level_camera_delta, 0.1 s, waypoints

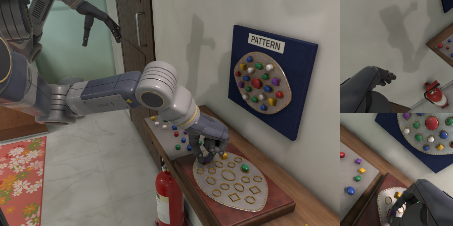R 71 378 484, 0 100 0, 93 0 37, 1, tips 15 35 125, 16 59 126, 6 45 65, -10 41 58, -21 41 52. L -250 192 925, 0 100 0, -93 0 -37, 96, tips 15 12 123, 21 -106 124, 4 -106 125, -13 -107 122, -28 -104 102. Base. Camera 424, -2 47 88, 100 4 0

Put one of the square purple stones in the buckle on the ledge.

R500503500500500500499t500502499i500498499m500500500r500501500l501499500 L500500500500500500500 B500500500
